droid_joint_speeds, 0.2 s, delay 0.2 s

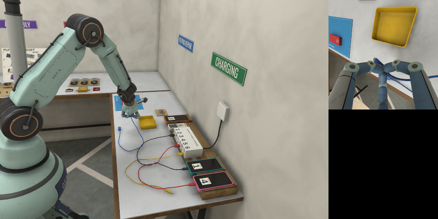R joints -34 33 114 79 16 66, 390 382 93, 13 50 -86, -27 -81 -52, 1, tips 0 -7 131, 8 4 132, -9 4 132. Torso joints 285. Base. Camera 298 -700 708, 22 86 -46, 97 -23 5

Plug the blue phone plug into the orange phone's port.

[-0.23, 0.18, -0.34, 0.01, -0.95, 0.74, 1.00, 0.000, 0.000, 0.000, 0.000, 0.000, 0.000, 0.000, 0.000, 0.000, 0.000, 0.000, 0.000, 0.00]
